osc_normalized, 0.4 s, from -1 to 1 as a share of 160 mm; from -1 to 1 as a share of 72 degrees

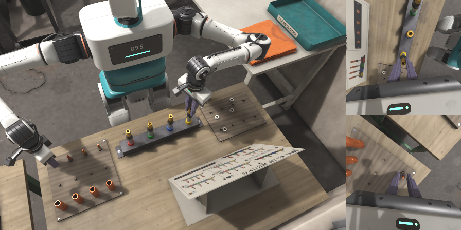R 340 -439 37, 0 0 -100, -87 -49 0, 26. L 359 148 129, 0 0 -100, -92 -39 0, 18. Base. Camera 831 -149 991, -47 22 -85, 37 93 3

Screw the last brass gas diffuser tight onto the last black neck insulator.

[0.001, 0.001, -0.013, 0.000, 0.000, 0.000, 1.00, 0.000, 0.000, 0.000, 0.000, 0.000, 0.000, 0.54, 0.000, 0.000, 0.000]
